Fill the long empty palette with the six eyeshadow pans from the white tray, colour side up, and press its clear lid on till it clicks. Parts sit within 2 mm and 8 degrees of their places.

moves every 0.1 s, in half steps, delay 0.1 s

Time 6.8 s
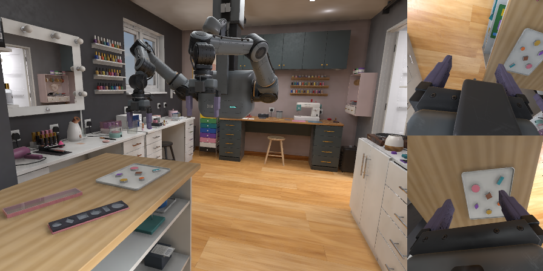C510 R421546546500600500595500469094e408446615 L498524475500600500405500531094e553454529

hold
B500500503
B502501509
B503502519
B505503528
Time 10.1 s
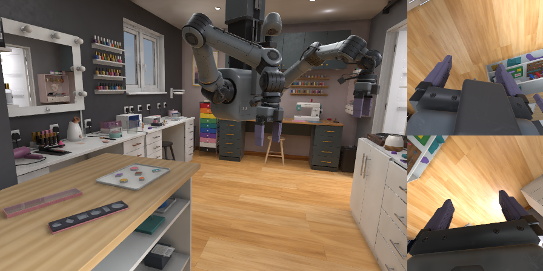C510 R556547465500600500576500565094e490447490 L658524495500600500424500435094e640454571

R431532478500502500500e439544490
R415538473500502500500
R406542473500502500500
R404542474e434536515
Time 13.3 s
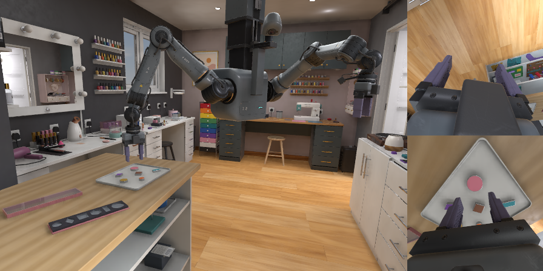C510 R416585533501600500585499553054e450446535 L658524496500600500424500435094e640454571

R495514513e493514481
Re498506492
R500502500500500500500
hold
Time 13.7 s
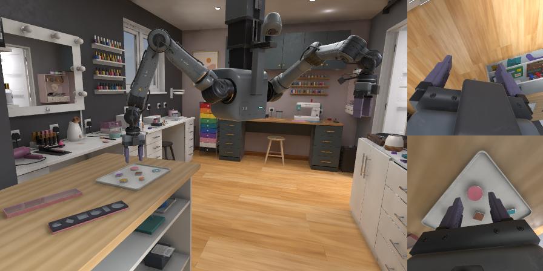C510 R416587535500600500585500553054e449448532 L658524495500600500424500435094e640454571

R500504500
R500520500
R500538500
R500544500
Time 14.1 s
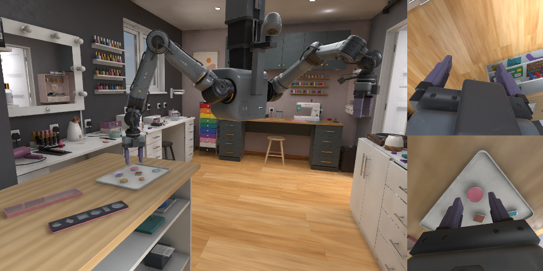C510 R416591535500600500585500553054e446451532 L658524495500600500424500435094e640454571

R502536499
R500520500
R499506498
hold
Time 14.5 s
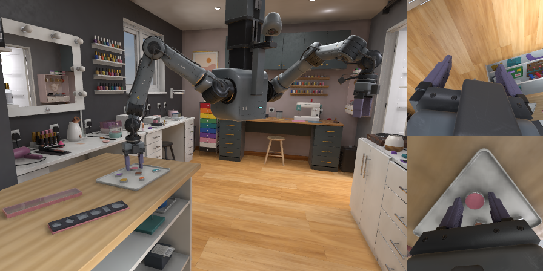C510 R416597535500600500585500553054e444456531 L658524495500600500424500435094e640454571

R500500500500500500483
hold
hold
hold
hold
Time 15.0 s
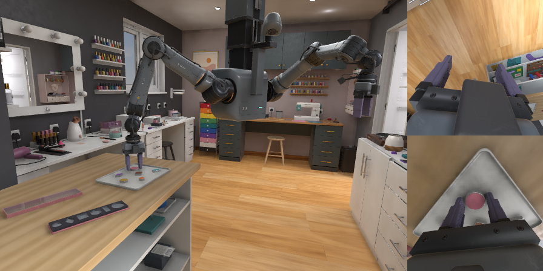C510 R416597535500600500585500553039e444456531 L658524495500600500424500435094e640454571

hold
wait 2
R501480493
R504460480
R505460448
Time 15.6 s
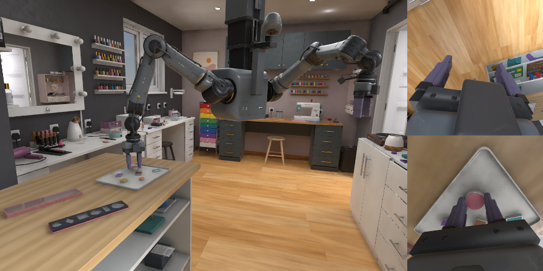C510 R416592533500600500585500553039e446452531 L658524496500600500424500435094e640454571

R511470419
R514484402
R514494397
R515500394
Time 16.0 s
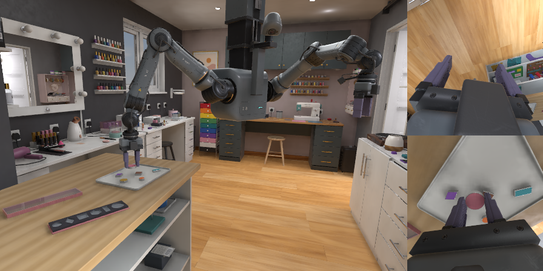C510 R419588513500600500585500553039e450449525 L658524495500600500424500435094e640454571

R512500394500498500500
R515500394
R515500394
R513500395
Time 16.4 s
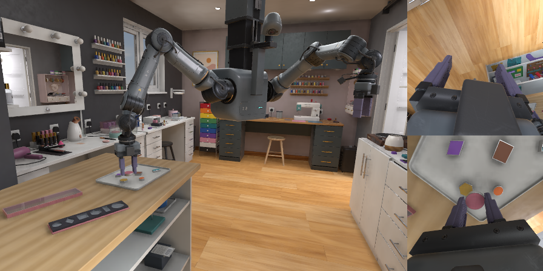C510 R422588489500600500585500553039e451453518 L658524495500600500424500435094e640454571

R513500395
R513500395
R515500394
R515502394
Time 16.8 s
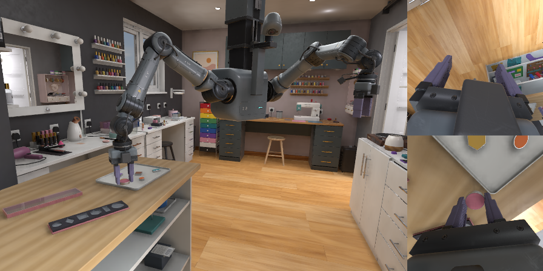C510 R425588466500600500585499553039e451459509 L658524495500600500424500435094e640454571

R514502397498498501500
R512506403
R512512411
R510522439
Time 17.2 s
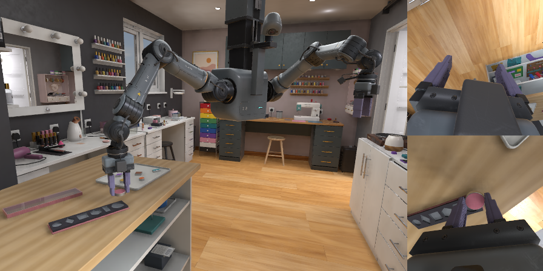C510 R428589444500600500584500554039e453470500 L658524495500600500424500435094e640454571

R504526467
R500516487
hold
R500500500
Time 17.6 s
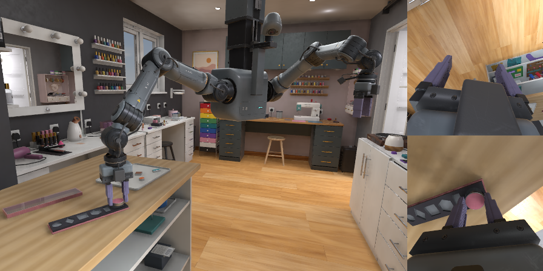C510 R428593440500600500584500554039e453475497 L658524495500600500424500435094e640454571

hold
hold
R499504503
R497508504
